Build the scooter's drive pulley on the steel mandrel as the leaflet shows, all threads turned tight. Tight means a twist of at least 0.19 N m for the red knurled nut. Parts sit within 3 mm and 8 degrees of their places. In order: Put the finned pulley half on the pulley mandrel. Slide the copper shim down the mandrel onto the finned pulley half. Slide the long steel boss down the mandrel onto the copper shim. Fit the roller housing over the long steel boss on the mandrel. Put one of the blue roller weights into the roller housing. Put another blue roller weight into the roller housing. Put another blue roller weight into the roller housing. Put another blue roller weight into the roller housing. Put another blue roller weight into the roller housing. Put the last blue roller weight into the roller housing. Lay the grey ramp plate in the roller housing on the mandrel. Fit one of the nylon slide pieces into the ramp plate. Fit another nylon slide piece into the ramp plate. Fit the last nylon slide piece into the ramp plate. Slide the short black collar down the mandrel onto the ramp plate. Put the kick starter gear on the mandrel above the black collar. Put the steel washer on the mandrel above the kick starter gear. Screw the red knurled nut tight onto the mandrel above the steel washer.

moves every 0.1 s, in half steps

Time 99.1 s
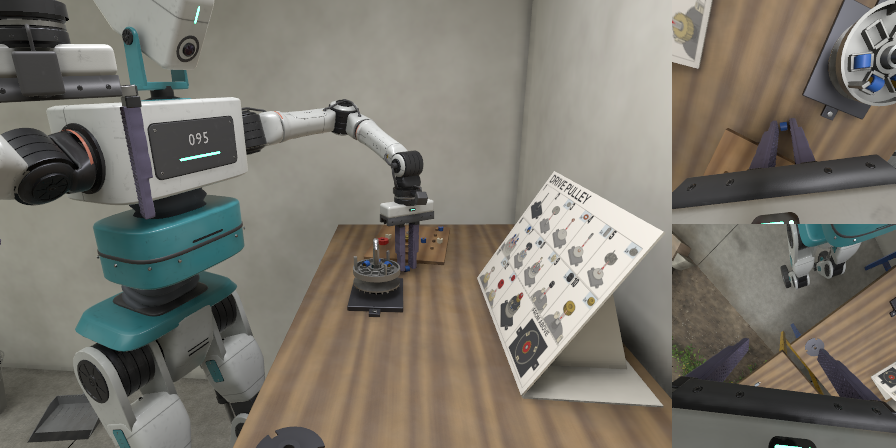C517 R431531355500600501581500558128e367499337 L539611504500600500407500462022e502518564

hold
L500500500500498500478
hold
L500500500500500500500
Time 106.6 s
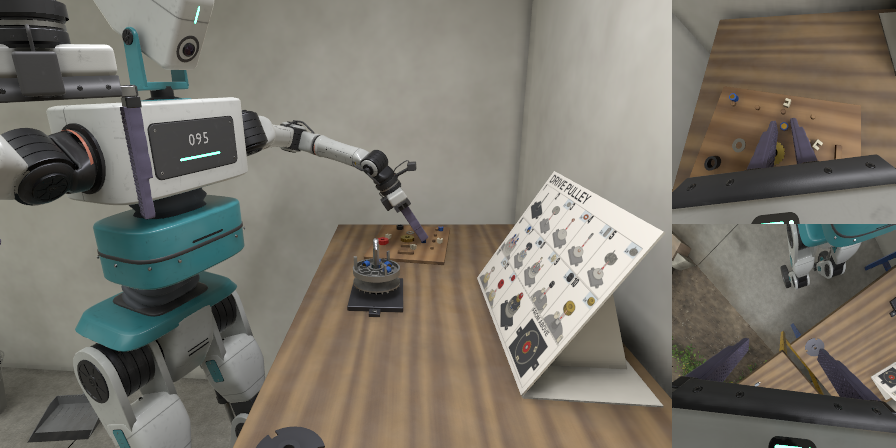C517 R431532355500600501581500558128e367499337 L559608551553585501502500400025e461533589

L500514500500500500482e507490499
L500508500
hold
hold
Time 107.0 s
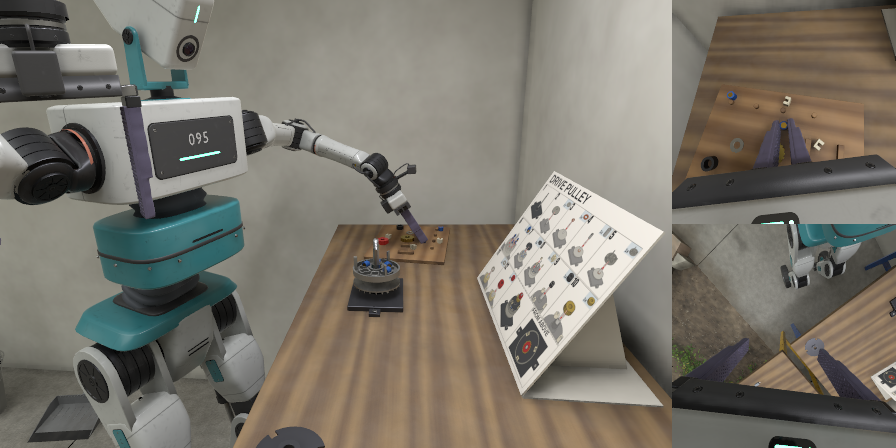C517 R431531355500600501581500558128e367498337 L559609551553585501502500400015e462531589

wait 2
L500498500
L500488500
L499474497499500502500
L491462482500500513500
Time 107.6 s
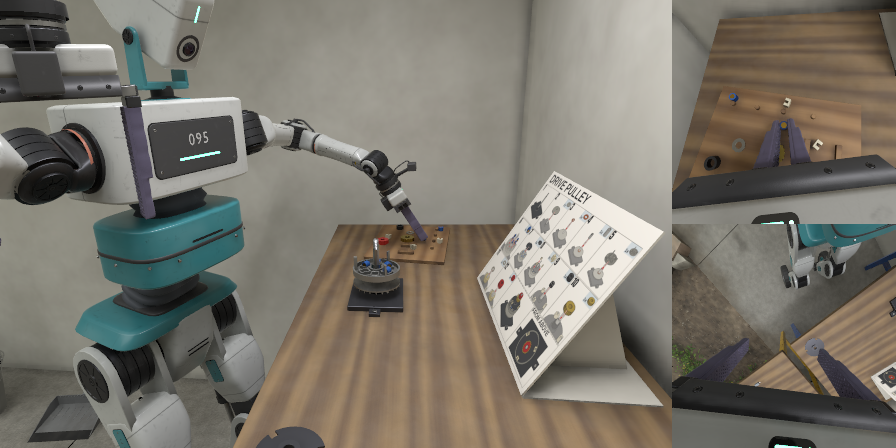C517 R431531355500600501581500558128e367498337 L559607551552585501502500400014e462531589

L482458466499500529500
L475476449499500545500
L470500437499500554500
L465512432500500556500
